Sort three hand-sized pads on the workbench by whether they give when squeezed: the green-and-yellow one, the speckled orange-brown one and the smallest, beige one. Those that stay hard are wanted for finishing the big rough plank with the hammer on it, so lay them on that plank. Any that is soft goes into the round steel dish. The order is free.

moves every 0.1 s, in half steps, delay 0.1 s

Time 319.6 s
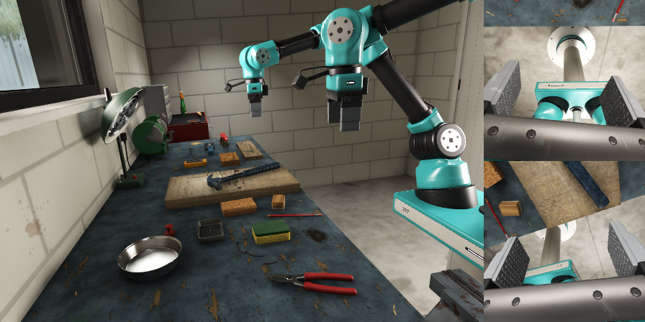C517 R512540524500600500504500600094 L556535414501600500504500600094

hold
L483510491492494507500
L460526475481484515500
L433540463474476526500
L415550458469474536500
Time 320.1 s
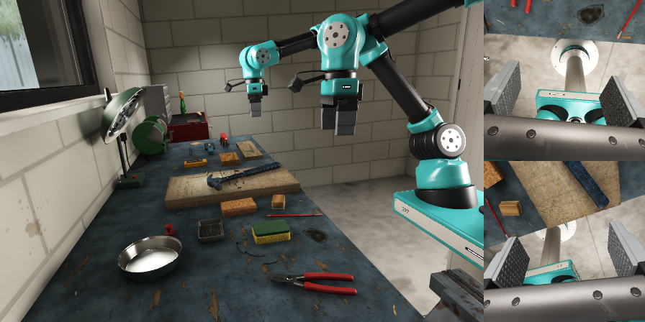C517 R512540524500600500504500600094 L550539410493599491496509599094

L401556467469476544500
L398560484474482550500
L404568507484490549500
L416574530494500547500
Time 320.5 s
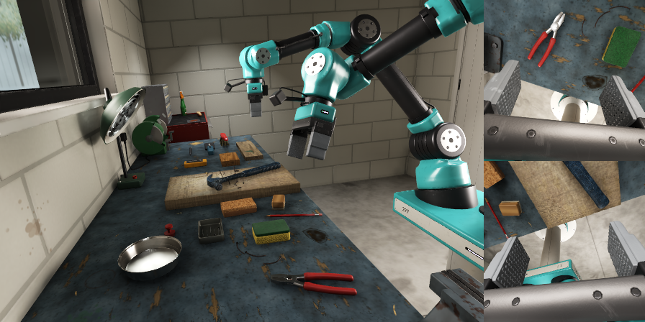C517 R512540524500600500504500600094 L529551404466588467474524593094

L435582547503508540500
L455590562512514531500
L473598568516518521500
L491598567517518511500
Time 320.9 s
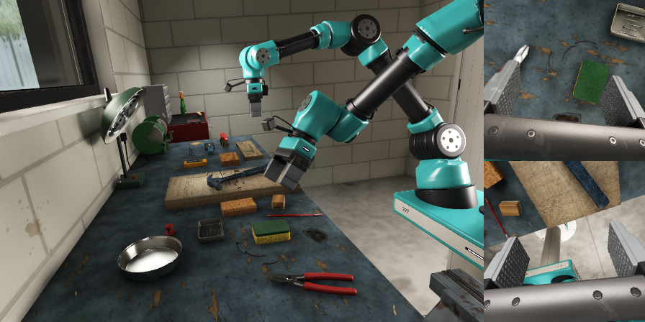C517 R512540524500600500504500600094 L517570415442577473474514596094

L505594560518516505500
L512586549516514501500
L515574535512510497500
L512562523508506495500
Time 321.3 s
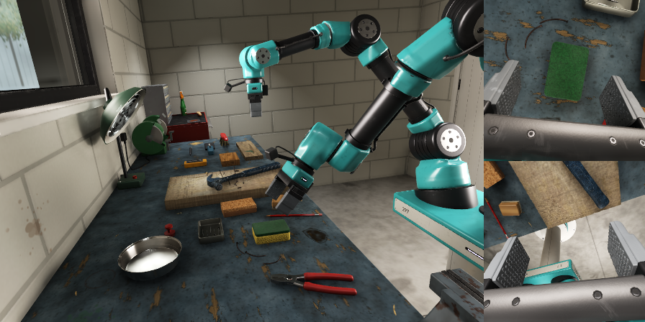C517 R512540524500600500504500600094 L518589427438578488484503599094

L509542511
L504518506502502498500
hold
hold
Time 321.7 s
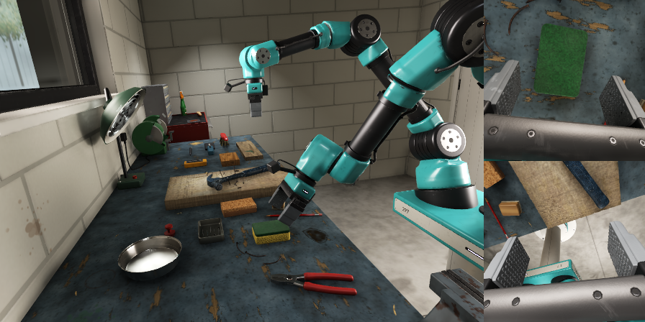C517 R512540524500600500504500600094 L519596429440579491486500599094

L498502498
L492518495
L485534493
L485542493
L486540495500500502460
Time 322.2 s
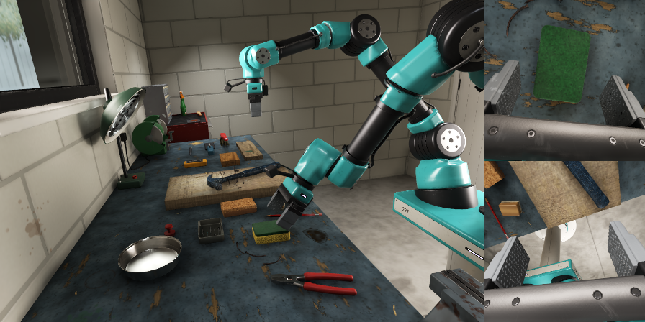C517 R512540524500600500504500600094 L517600428440579492486500599094

L488534497500500502460
L492526497500500500460
L496516498500500500460
L500506500500500500460
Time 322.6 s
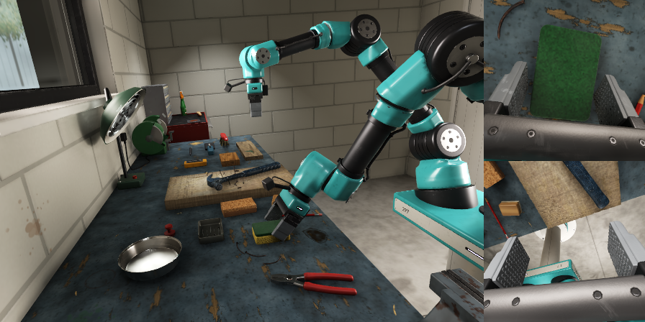C517 R512540524500600500504500600094 L515607427439579491486500599074

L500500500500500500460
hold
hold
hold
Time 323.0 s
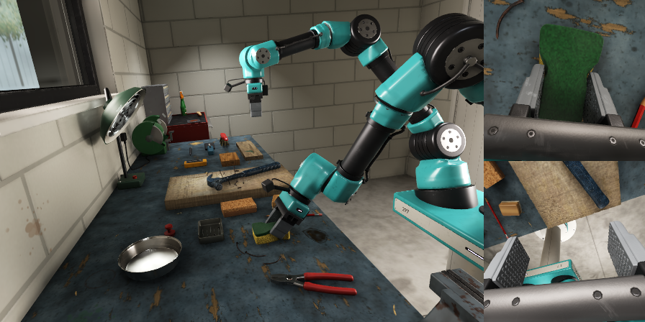C517 R512540524500600500504500600094 L515608427439579491486500599041

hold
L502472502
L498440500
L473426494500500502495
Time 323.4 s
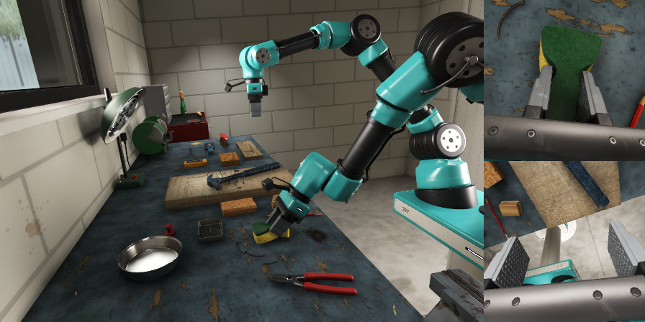C517 R512540524500600500504500600094 L515605427439579491486500599029

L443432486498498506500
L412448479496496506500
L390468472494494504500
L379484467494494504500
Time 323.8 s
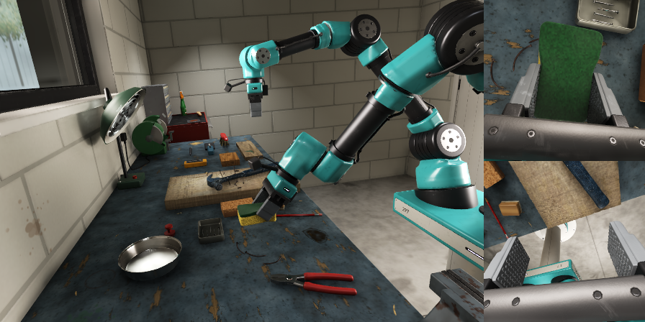C517 R512540524500600500504500600094 L503591425437577490485501599055

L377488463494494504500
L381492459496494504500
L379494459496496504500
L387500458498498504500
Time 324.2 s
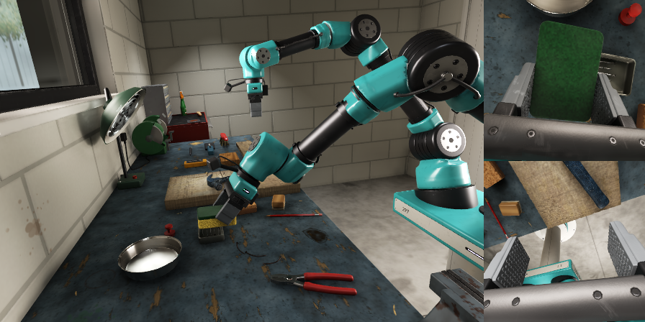C517 R512540524500600500504500600094 L477588417436575485481504598063

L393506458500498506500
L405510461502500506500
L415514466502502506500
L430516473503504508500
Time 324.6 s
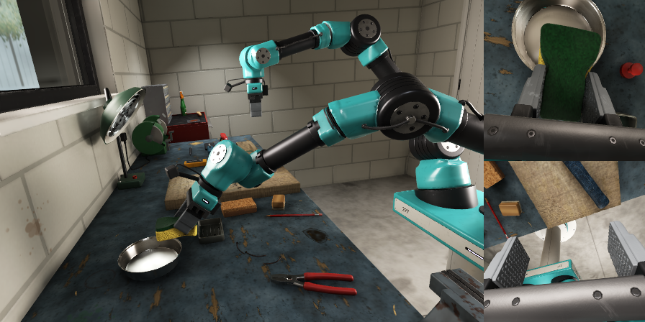C517 R512540524500600500504500600094 L454589408434573485480502598038

L442524478501504510500
L461520487501502508500
L482512495
hold
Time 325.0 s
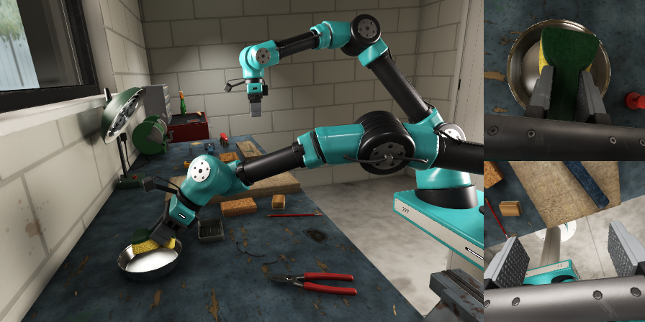C517 R512540524500600500504500600094 L442593403430570488483500599027

hold
L500500500
L498506500
L494520498500502502500
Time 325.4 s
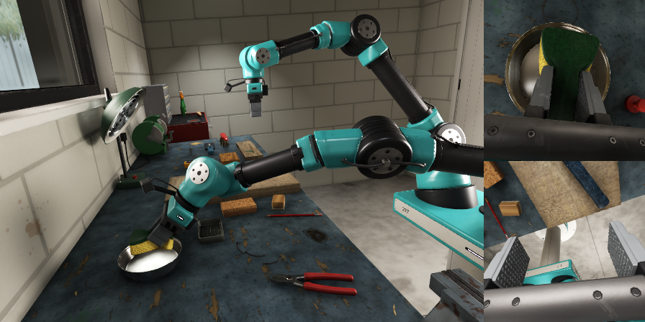C517 R512540524500600500504500600094 L442593403429569488483500598027

L492530499
L494532498
L496528498
L496524498
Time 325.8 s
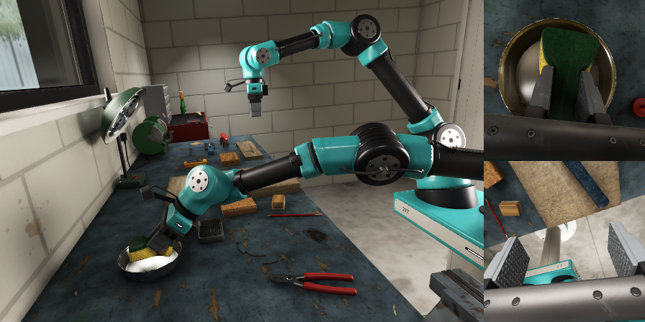C517 R512540524500600500504500600094 L440599403428569488484500599027

L498516500
L500508500
L500502500500500500540
L500502500500500500540
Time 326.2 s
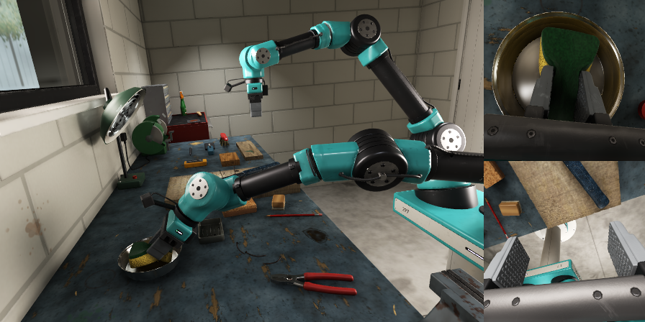C517 R512540524500600500504500600094 L440602403428569488483500599027

L500500500500500500532
hold
hold
hold
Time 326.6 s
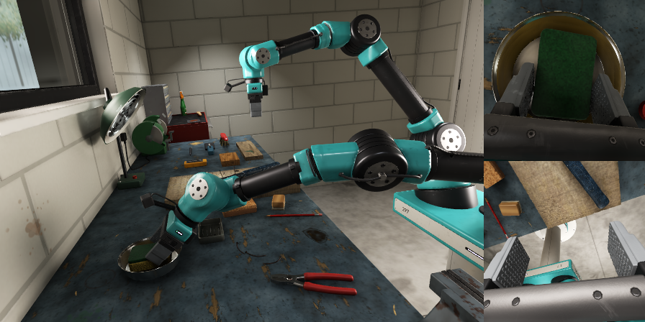C517 R512540524500600500504500600094 L440602403429569488483500599070

hold
hold
R484520475500496500500 L512468501
R466544448500492500500 L526436504
R454564427500490500500 L544412503500502498500
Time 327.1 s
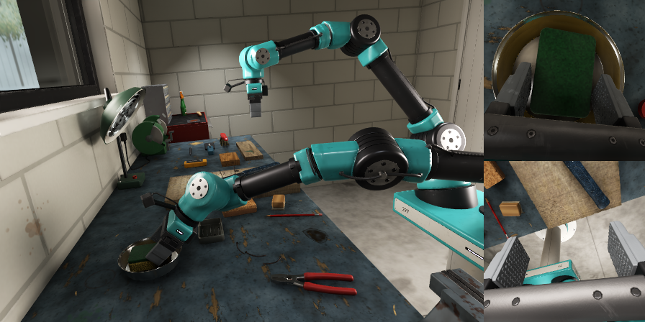C517 R511541522500600500503500600094 L441600403429569488483500599071

R450574420500488502500 L558412498502502494500
R451580411500486502500 L568412471501500492500
R455582409500488500500 L574428444499498492523
R461586409500488500500 L576440424499498492500
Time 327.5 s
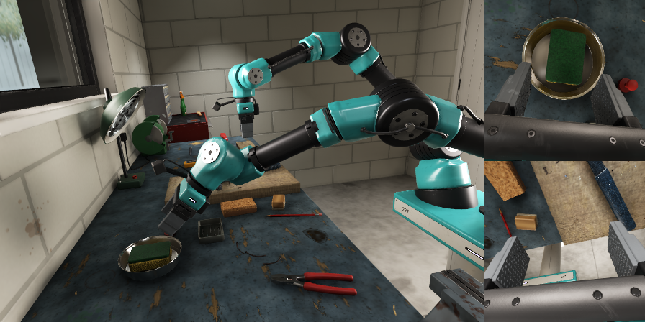C517 R501557505500600501494499600094 L452581401430571489484500599071

R467590410500488502500 L578448418501498490500
R471594414500488502500 L582452416501496490500
R478594417498488500500 L586456419499496492500
R483592429498490500500 L590462421499496492500
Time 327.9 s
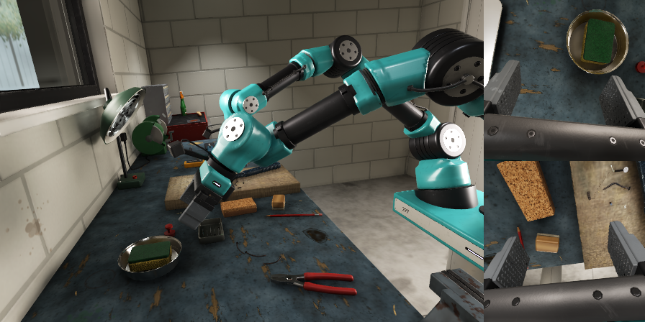C517 R493576485500600501485499599094 L469569384435575487482501598094

R490582445500492500500 L592466423499496492500
R493572462500494500500 L597468426499496492500
R496560476 L601472430501496492500
R499536490 L603476436501498492500
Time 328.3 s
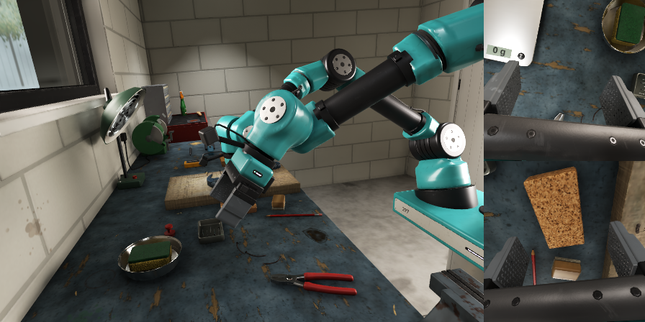C517 R491594473501600500478500598094 L490561368439578485479502598094

L604480440499498492500
L596482449499496492500
L585488457499496492500
L572492466
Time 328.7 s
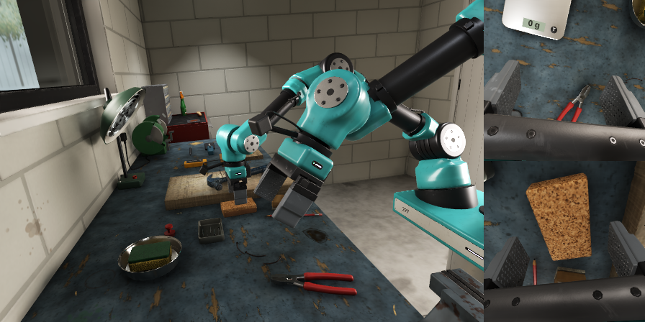C517 R491599471500600500478500598094 L512556356443581484477503597094

L558494476502498496500
L533498485
hold
hold
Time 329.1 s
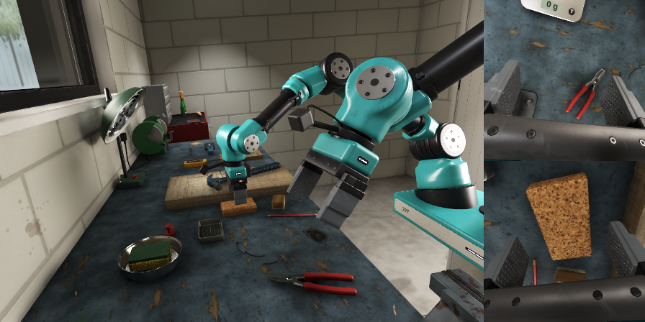C517 R491599471500600500478500598094 L524554351446582484476503597094

hold
R500518500
R498536502
R498542502 L500500500
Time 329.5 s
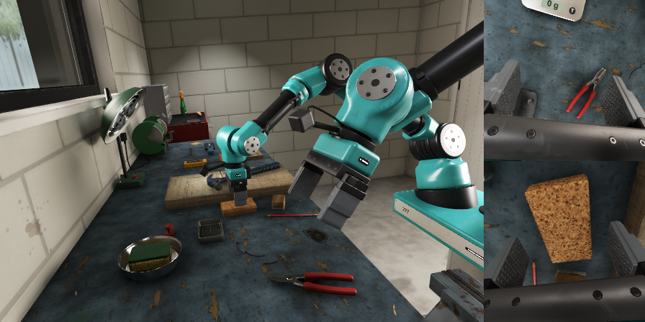C517 R491602471500600500478500598094 L524554351446583484476503597094

R500538502500498500460
R500532502500498500460
R500524502500500500460
R500512500500502502460
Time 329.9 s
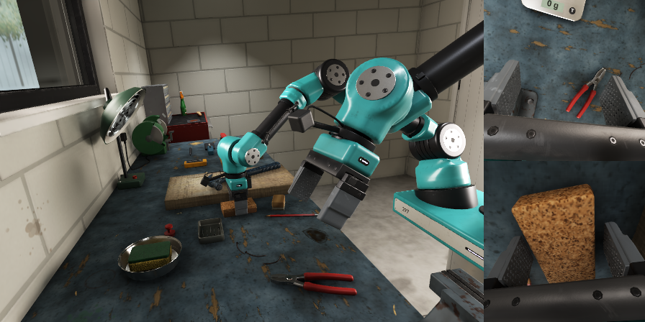C517 R491609472501600500477500597080 L524554351446583484476503597094

R500506500500500502461
R500500500
hold
hold
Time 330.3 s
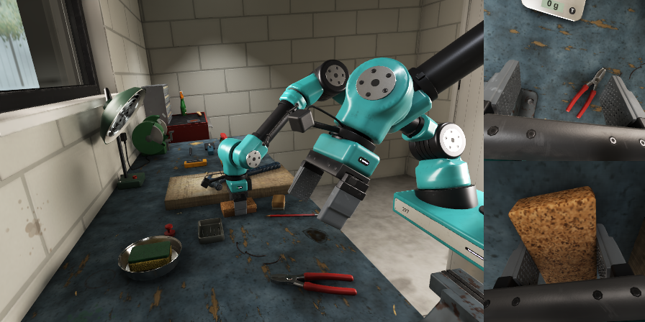C517 R491610472500600500478500597061 L524554351446583484476503597094

R500474500
R500444500
R502416502
R505410510
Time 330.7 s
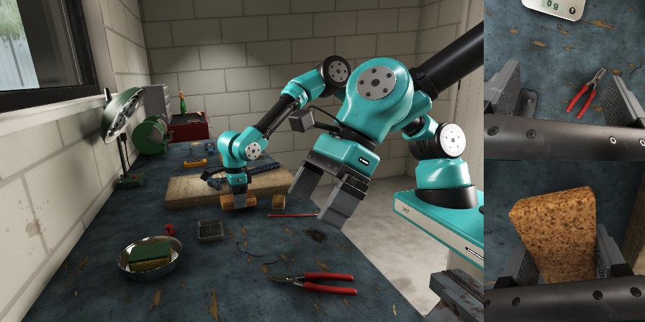C517 R491602472500600500478500597061 L524554351446583484476503597094

R519418537500502500500
R535442570500504500500
R549466589500506500500
R557486592500506500500
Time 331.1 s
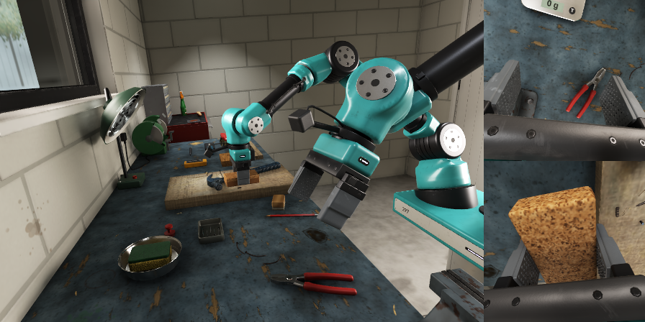C517 R496587482499600500480500598061 L524554351446583484476503597094

R561498592
R563506585500504500500
R562514572
R555520558502504498500
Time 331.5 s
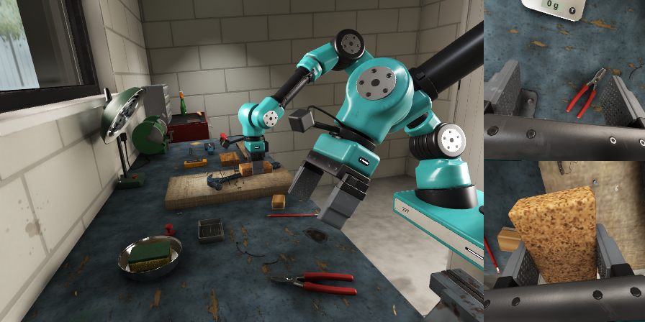C517 R510587501499600500483500599061 L524554351446583484476503597094

R539530541
R526536524500500498500
R513524511
hold
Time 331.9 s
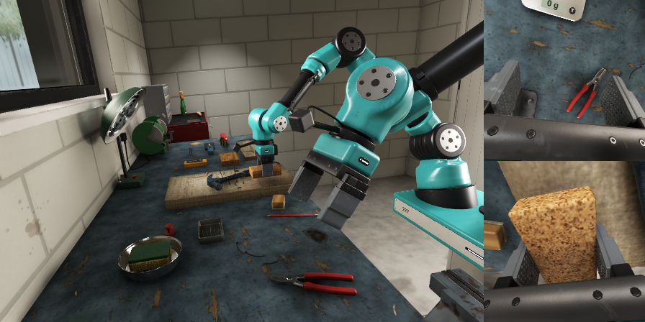C517 R517594509500600500484500599061 L524554351446583484476503597094

R500500500
hold
R500502500
R500516500
R500530500
R500534500
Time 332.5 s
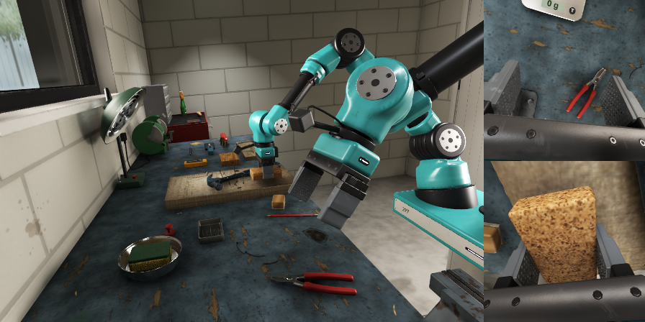C517 R518596509500600500484500599061 L524554351446583484476503597094

R500526500
R500514500
R500504500500500500515
hold
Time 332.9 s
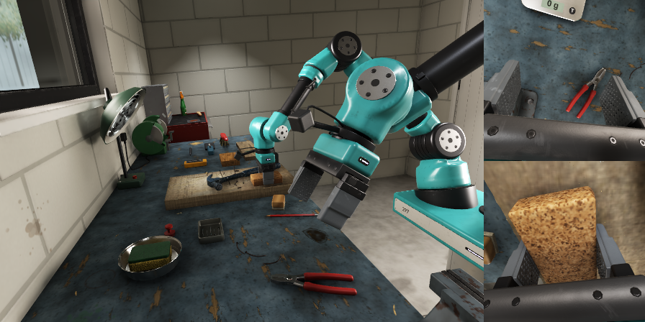C517 R518601509500600500484500599061 L524554351446583484476503597094

hold
hold
hold
hold
R500468500
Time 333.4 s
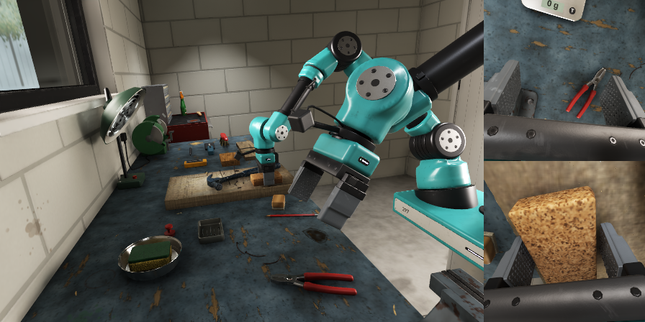C517 R518601509500600500484500599076 L524554351446583484476503597094

R500436494500502500500
R502436470500510500500
R505460439500518498516
R511490409498526496500
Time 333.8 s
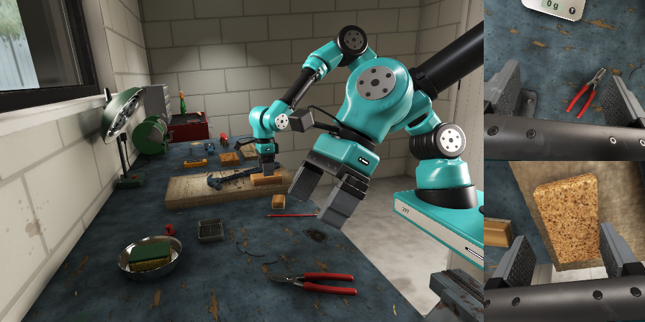C517 R518590505500600500489500599076 L524554351446583484476503597094

R514516393498532496500
R516530400500530496500
R519532412500526498500
R517534435500520498500
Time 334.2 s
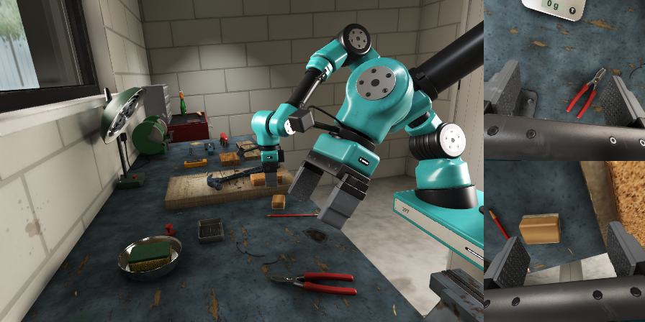C517 R521593484503600499511500599092 L524554351446583484476503597094

R513532455500514498500
R506522475500508498500
R503508492
hold
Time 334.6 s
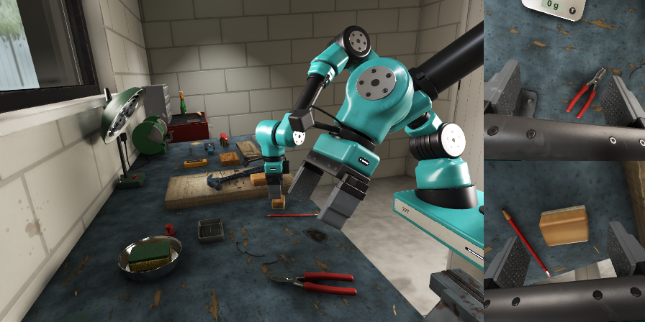C517 R523599475504600500520500598092 L524554351446583484476503597094

hold
R502518500
R504534500
R506542500
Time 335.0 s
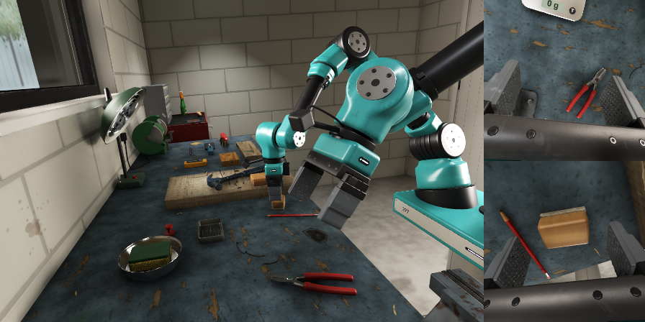C517 R524601475504600499520500598092 L524554351446583484476503597094

R504536500500500500460
R502532500500500500460
R502524500500500500460
R502514500500500500460
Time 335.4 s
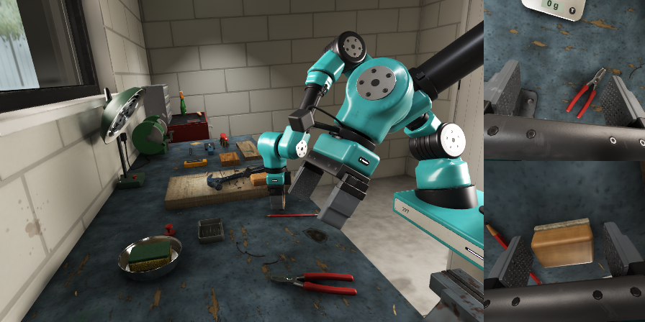C517 R525609475504600499520500598079 L524554351446583484476503597094

R500504500500500500460
hold
hold
hold
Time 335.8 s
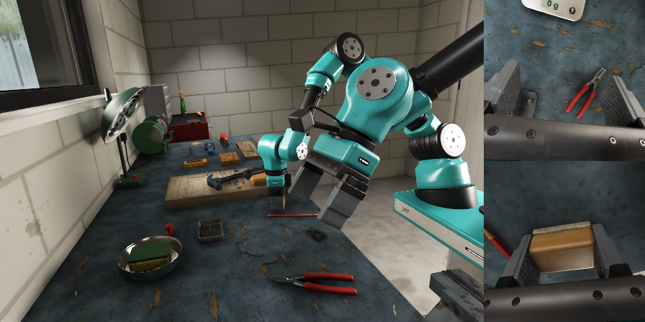C517 R525610475504600499520500598059 L524554351446583484476503597094

R500470500
R500438502
R498414506500504502500
R497406516500510502500
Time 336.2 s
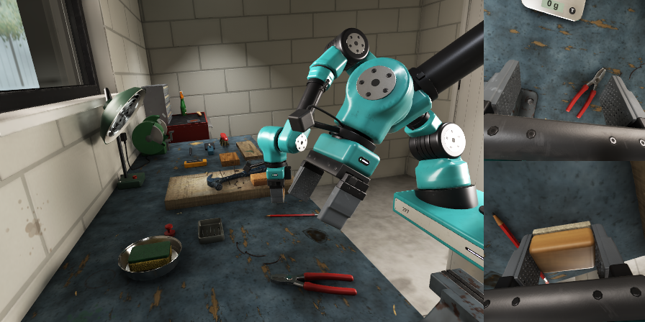C517 R525601476504600499520500598059 L524554351446583484476503597094

R498424546500530500500
R500452580500550500500
R503476596498560500500
R505488596498562500500
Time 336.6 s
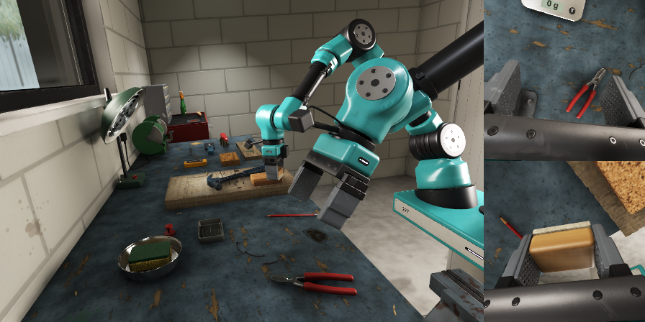C517 R524587488502600498546500589059 L524554351446583484476503597094

R507496594500560500500
R511498593500560500500
R515504595500560498500
R517508591500558498500
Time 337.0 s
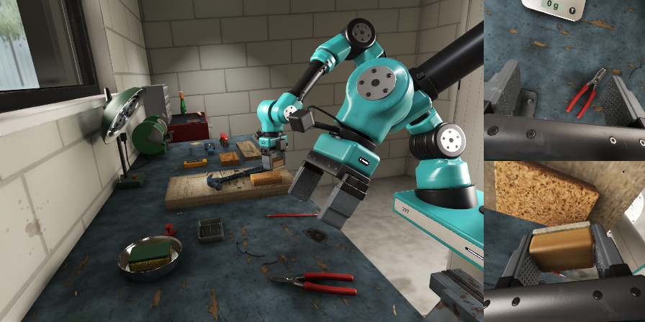C517 R526586508501600496581501559059 L524554351446583484476503597094

R516512581502554500500
R517516569502546500500
R516528551500534498500
R513534537500524498500
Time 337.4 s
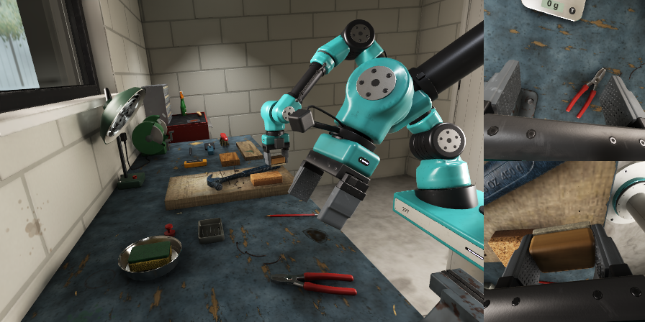C517 R530589525501600497597500525059 L524554351446583484476503597094

R505524518500514500500
R502508506
R500500500
hold
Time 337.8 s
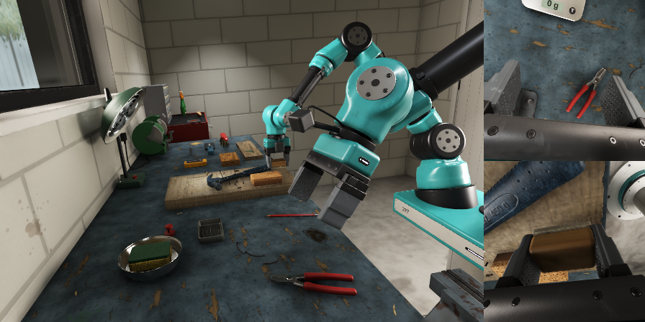C517 R531593529501600496599500516059 L524554351446583484476503597094

R498502500
R500516500
R500530500
R500532500
R500526500
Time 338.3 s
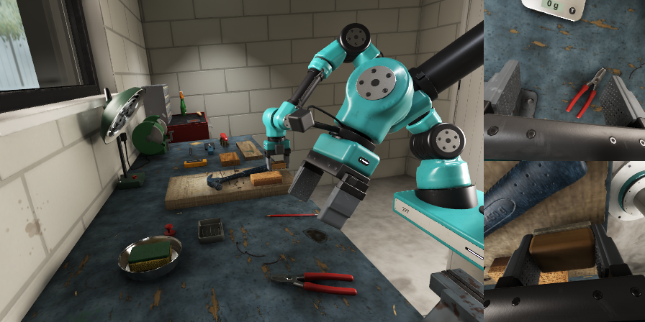C517 R531597529501600496599500516059 L524554351446583484476503597094

R500514500
R500506498500500500515
hold
hold
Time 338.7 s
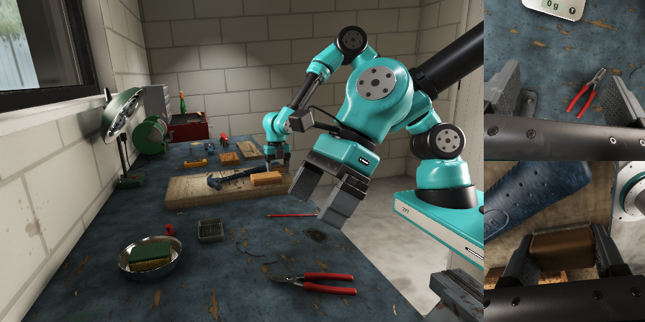C517 R531600528501600496599500516064 L524554351446583484476503597094

hold
hold
hold
R500470502
R500436502
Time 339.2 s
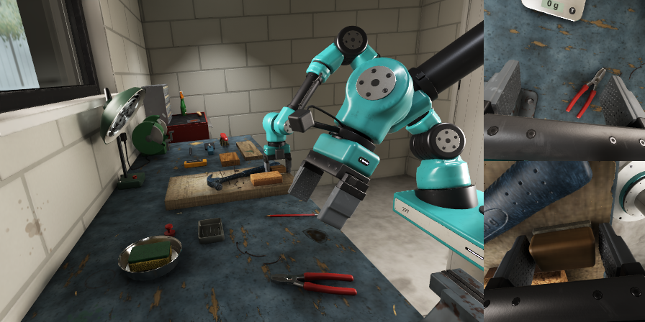C517 R531600528501600496599500516074 L524554351446583484476503597094

R498412500500500502500
R496406500500500504500
R498408500500500504500
R498416500502500506520
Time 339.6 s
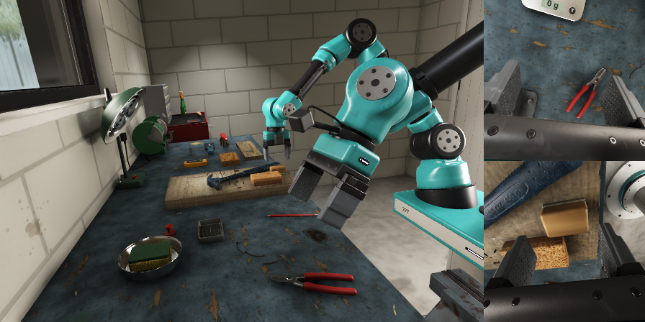C517 R531584529499600496599502516074 L524554351446583484476503597094

R500432500
R502446500500500504500
R502470500
hold
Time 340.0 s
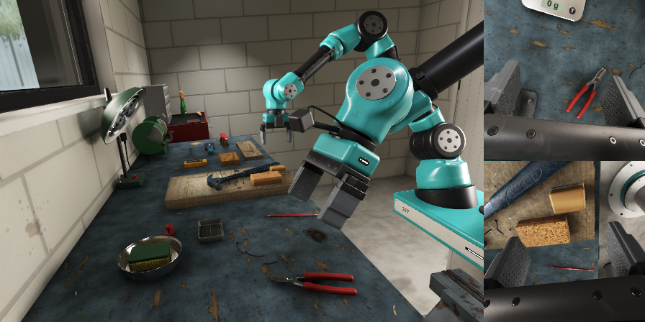C517 R531568529495600497599505516094 L524554351446583484476503597094

hold
hold
hold
hold
